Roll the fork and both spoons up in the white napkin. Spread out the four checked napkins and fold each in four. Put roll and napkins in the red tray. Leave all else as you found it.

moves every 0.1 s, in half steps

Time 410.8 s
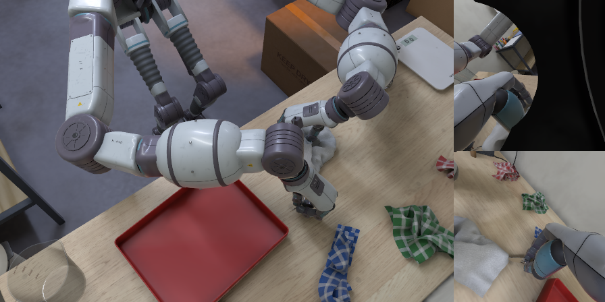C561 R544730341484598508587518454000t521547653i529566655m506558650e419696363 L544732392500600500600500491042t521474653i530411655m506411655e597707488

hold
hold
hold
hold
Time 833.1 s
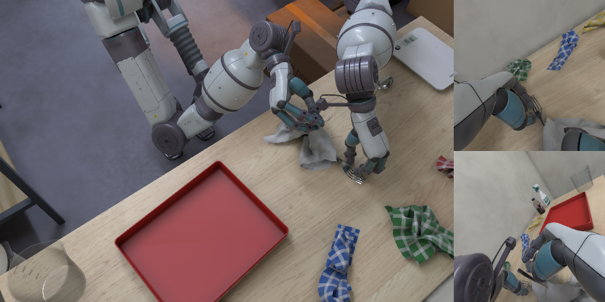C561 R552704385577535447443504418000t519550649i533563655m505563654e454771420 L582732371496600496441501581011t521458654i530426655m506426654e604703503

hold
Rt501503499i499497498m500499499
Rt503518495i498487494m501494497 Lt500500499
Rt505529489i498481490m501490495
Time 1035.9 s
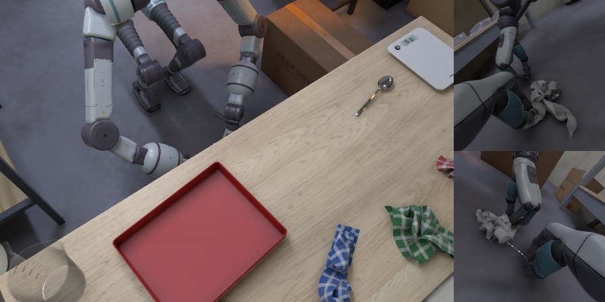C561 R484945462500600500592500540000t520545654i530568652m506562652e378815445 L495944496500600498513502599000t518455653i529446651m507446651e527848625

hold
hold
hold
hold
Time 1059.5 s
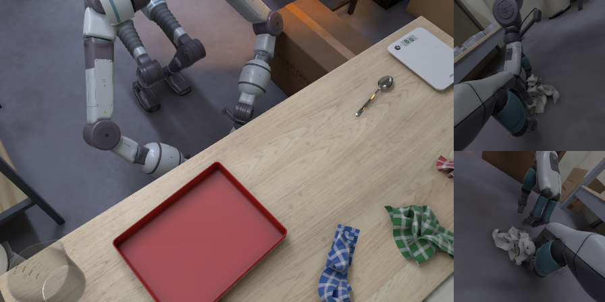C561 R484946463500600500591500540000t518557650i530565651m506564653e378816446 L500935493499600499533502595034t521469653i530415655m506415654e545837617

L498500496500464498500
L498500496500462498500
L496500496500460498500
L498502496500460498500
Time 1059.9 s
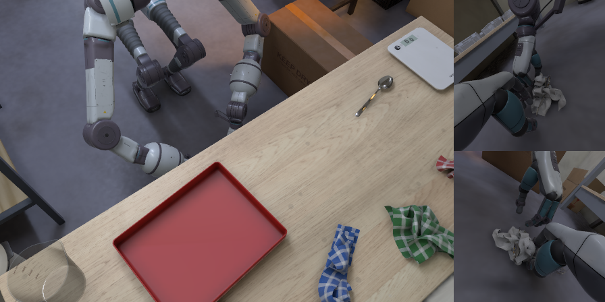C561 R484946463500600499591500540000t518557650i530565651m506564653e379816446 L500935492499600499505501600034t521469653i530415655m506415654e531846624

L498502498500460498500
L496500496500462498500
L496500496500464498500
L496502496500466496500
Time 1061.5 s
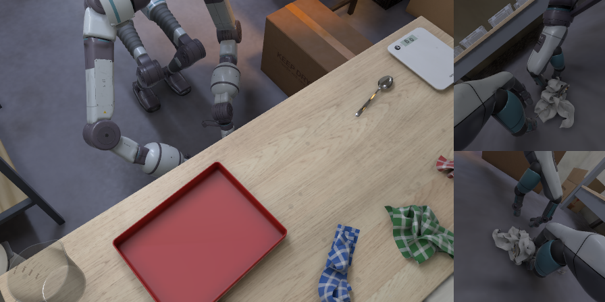C561 R484946463500600499591500540000t518557650i530565651m506564653e378816446 L499935490500600500454500589034t521469653i530415655m506415654e498859627

hold
hold
hold
hold
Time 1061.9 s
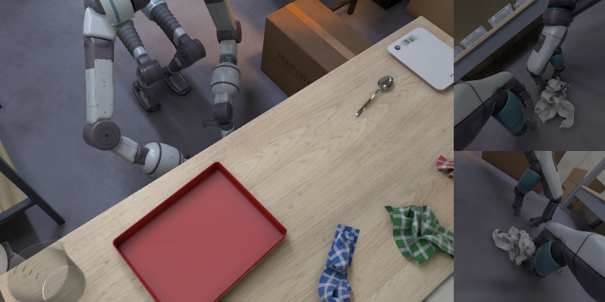C561 R484946463500600499591500540000t518557650i530565651m506564653e378816446 L499935490500600500454500589034t521469653i530415655m506415654e498859627

hold
hold
hold
hold
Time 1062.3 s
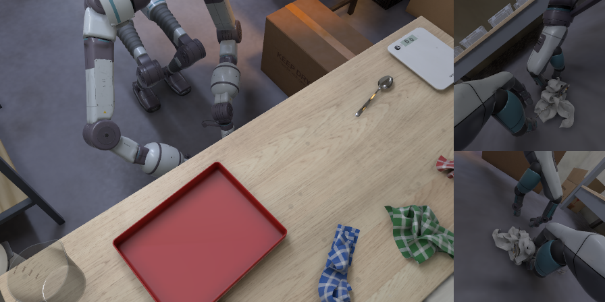C561 R484946463500600499591500540000t518557650i530565651m506564653e378816446 L499935490500600500454500589034t521469653i530415655m506415654e498859627

hold
hold
hold
hold
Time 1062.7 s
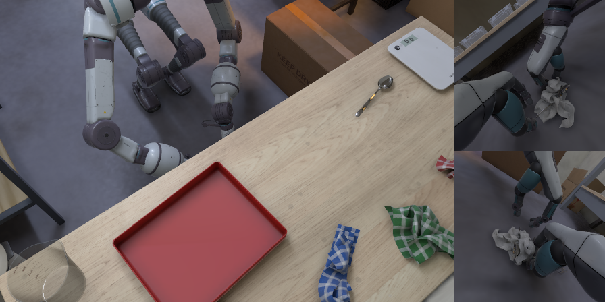C561 R484946463500600499591500540000t518557650i530565651m506564653e378816446 L499935490500600500454500589034t521469653i530415655m506415654e498859627

hold
hold
hold
hold
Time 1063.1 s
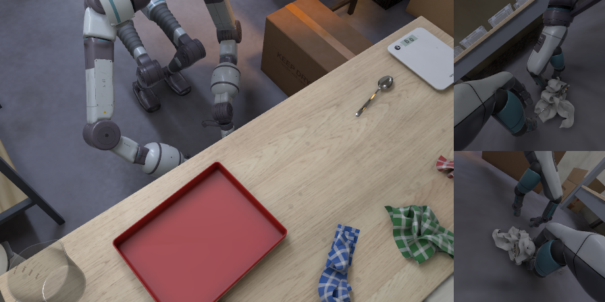C561 R484946463500600499591500540000t518557650i530565651m506564653e378816446 L499935490500600500454500589034t521469653i530415655m506415654e498859627

hold
hold
hold
hold
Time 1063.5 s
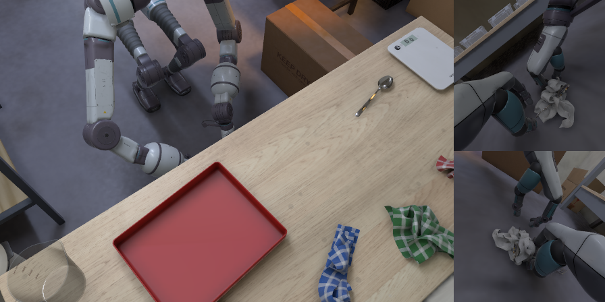C561 R484946463500600499591500540000t518557650i530565651m506564653e378816446 L499935490500600500454500589034t521469653i530415655m506415654e498859627

hold
hold
hold
hold
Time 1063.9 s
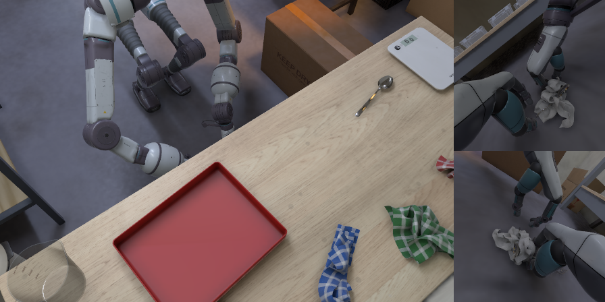C561 R484946463500600499591500540000t518557650i530565651m506564653e378816446 L499935490500600500454500589034t521469653i530415655m506415654e498859627

hold
hold
hold
hold
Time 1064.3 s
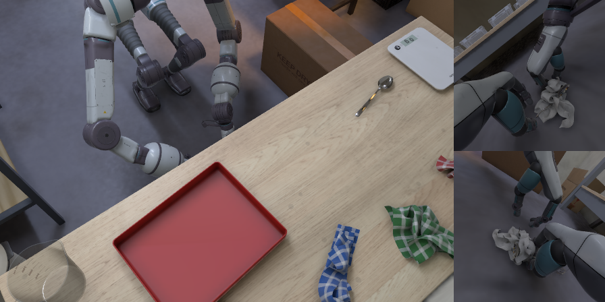C561 R484946463500600499591500540000t518557650i530565651m506564653e378816446 L499935490500600500454500589034t521469653i530415655m506415654e498859627

hold
hold
hold
hold
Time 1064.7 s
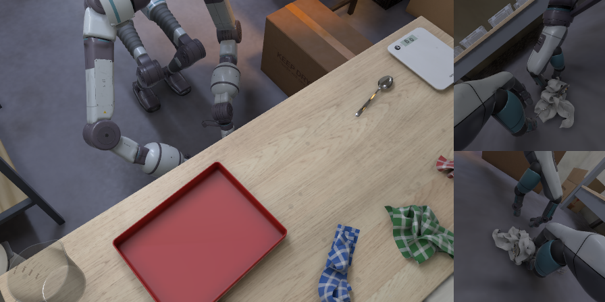C561 R484946463500600499591500540000t518557650i530565651m506564653e378816446 L499935490500600500454500589034t521469653i530415655m506415654e498859627

hold
hold
hold
hold
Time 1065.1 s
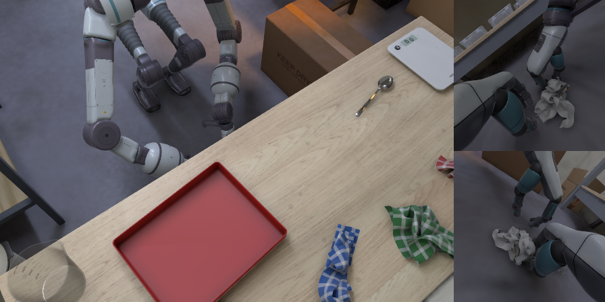C561 R484946463500600499591500540000t518557650i530565651m506564653e378816446 L499935490500600500454500589034t521469653i530415655m506415654e498859627

hold
hold
hold
hold
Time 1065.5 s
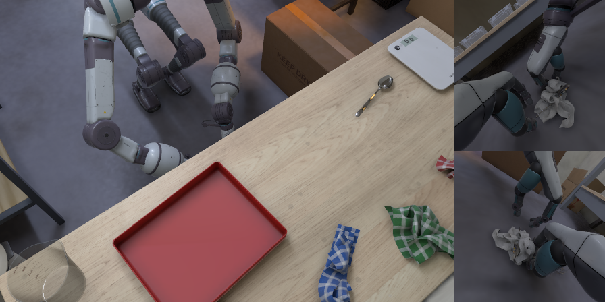C561 R484946463500600499591500540000t518557650i530565651m506564653e378816446 L499935490500600500454500589034t521469653i530415655m506415654e498859627

hold
hold
hold
hold
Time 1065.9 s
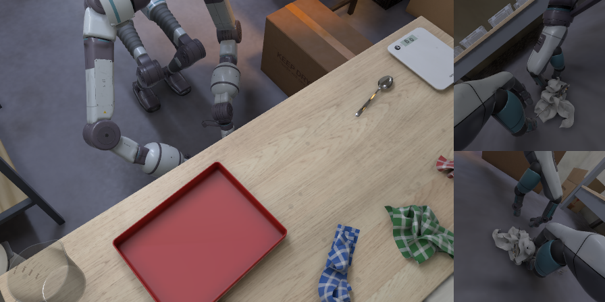C561 R484946463500600499591500540000t518557650i530565651m506564653e378816446 L499935490500600500454500589034t521469653i530415655m506415654e498859627

hold
hold
hold
hold
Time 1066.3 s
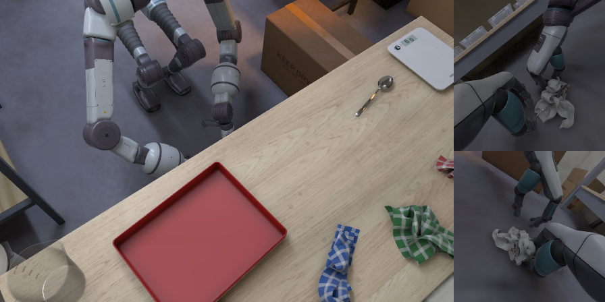C561 R484946463500600499591500540000t518557650i530565651m506564653e378816446 L499935490500600500454500589034t521469653i530415655m506415654e498859627

hold
hold
hold
hold
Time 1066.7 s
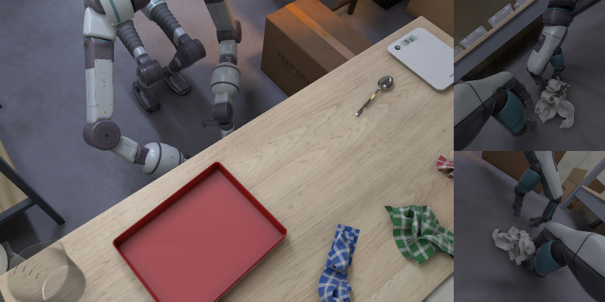C561 R484946463500600499591500540000t518557650i530565651m506564653e378816446 L499935490500600500454500589034t521469653i530415655m506415654e498859627

hold
hold
hold
hold
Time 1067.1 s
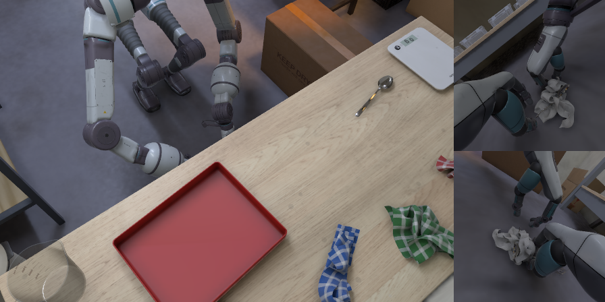C561 R484946463500600499591500540000t518557650i530565651m506564653e378816446 L499935490500600500454500589034t521469653i530415655m506415654e498859627

hold
hold
hold
hold
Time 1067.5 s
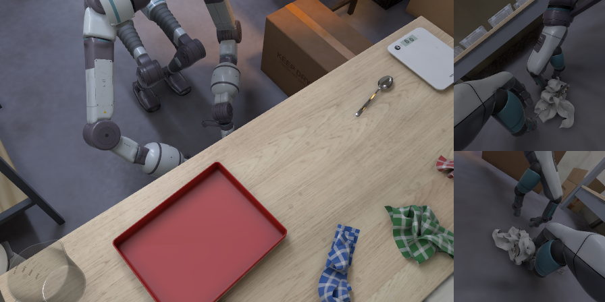C561 R484946463500600499591500540000t518557650i530565651m506564653e378816446 L499935490500600500454500589034t521469653i530415655m506415654e498859627

hold
hold
hold
hold
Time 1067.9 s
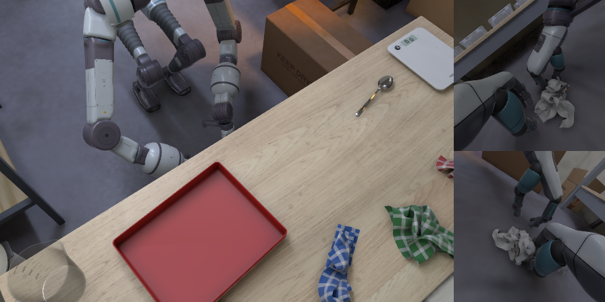C561 R484946463500600499591500540000t519557650i530565651m506564653e378816446 L499935490500600500454500589034t521469653i530415655m506415654e498859627

hold
hold
hold
hold
